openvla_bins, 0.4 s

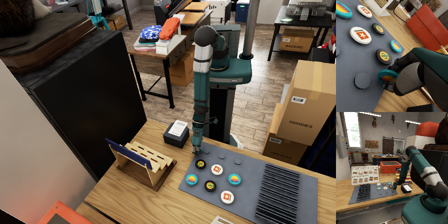R 165 211 1108, 10 76 64, -40 62 -67, 8, tips 15 35 124, 24 58 126, 6 59 125. Base. Camera 1845, -13 -72 -68

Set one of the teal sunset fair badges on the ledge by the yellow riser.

128 126 126 128 128 128 28 128 128 128 128 129 128 128 129 128 128 128 128
